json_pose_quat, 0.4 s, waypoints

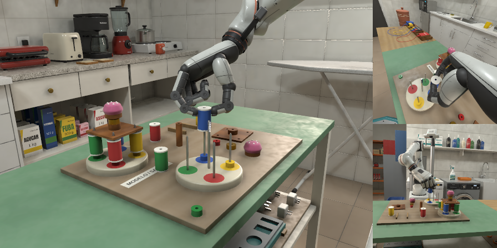R 539 62 136, -27 36 -89, 79 61 1, 13, tips 24 42 154, 25 88 156, 9 64 89, -15 61 79, -31 60 72. Camera 157 641 339, 57 -76 -30, -81 -59 -2
{"arm": {"position": [0.539, 0.062, 0.136], "rotation": [0.207, -0.426, -0.874, -0.108], "gripper": 0.013, "thumb": [0.024, 0.042, 0.154], "index": [0.025, 0.088, 0.156], "middle": [0.009, 0.064, 0.089], "ring": [-0.015, 0.061, 0.079], "little": [-0.031, 0.060, 0.072]}}

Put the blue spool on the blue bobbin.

{"arm": {"position": [0.539, 0.062, 0.132], "rotation": [0.209, -0.424, -0.876, -0.102], "gripper": 0.000, "thumb": [0.025, 0.049, 0.152], "index": [0.026, 0.082, 0.153], "middle": [0.009, 0.063, 0.090], "little": [-0.030, 0.059, 0.072]}}
